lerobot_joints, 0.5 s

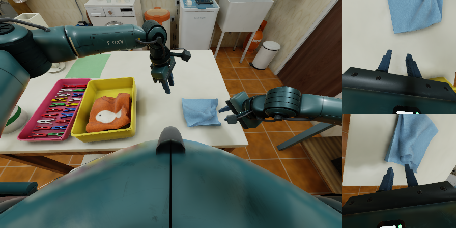R joints 75 73 -96 136 -129 57 -56, 388 -214 943, 44 23 -87, 66 58 49, 29. L joints 91 19 -96 84 -85 73 -46, 501 5 983, 3 -21 -98, -94 33 -10, 36. Torso joints 439. Base. Head 0 55. Camera 101 0 1356, 57 0 -82, 0 -100 0
{"right_j1.pos": 75.1, "right_j2.pos": 72.9, "right_j3.pos": -95.6, "right_j4.pos": 136.5, "right_j5.pos": -129.2, "right_j6.pos": 57.4, "right_j7.pos": -56.1, "right_grip.pos": 26, "left_j1.pos": 90.8, "left_j2.pos": 18.7, "left_j3.pos": -96.1, "left_j4.pos": 83.6, "left_j5.pos": -85.0, "left_j6.pos": 72.8, "left_j7.pos": -45.9, "left_grip.pos": 33, "t1.pos": 439.0, "forward.pos": 0.0, "left.pos": 0.0, "turn_left.pos": 0.0, "pan.pos": -0.1, "tilt.pos": 55.0}

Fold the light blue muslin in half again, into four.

{"right_j1.pos": 68.1, "right_j2.pos": 73.1, "right_j3.pos": -95.4, "right_j4.pos": 138.6, "right_j5.pos": -145.3, "right_j6.pos": 55.3, "right_j7.pos": -36.7, "right_grip.pos": 26, "left_j1.pos": 86.2, "left_j2.pos": 10.4, "left_j3.pos": -97.2, "left_j4.pos": 77.8, "left_j5.pos": -87.1, "left_j6.pos": 68.3, "left_j7.pos": -36.3, "left_grip.pos": 33, "t1.pos": 439.0, "forward.pos": 0.0, "left.pos": 0.1, "turn_left.pos": 0.0, "pan.pos": -0.2, "tilt.pos": 55.0}
